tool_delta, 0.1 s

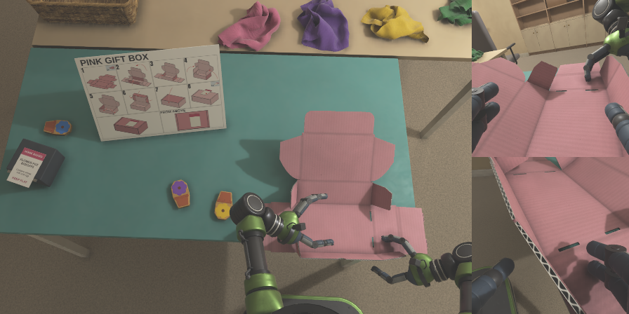R 433 1293 182, -73 53 44, 41 -18 90, 78, tips 0 -48 145, 12 46 147, -12 47 146. L 247 1187 268, 93 25 27, 18 33 -93, 114, tips 0 68 145, 12 -63 147, -12 -63 147. Base. Camera 1309, 0 93 36, 100 0 0

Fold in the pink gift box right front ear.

R499500501500500500499t500500500i500500500m500499500 L501506508464482541503t500499501i500497500m500497500 B500500500
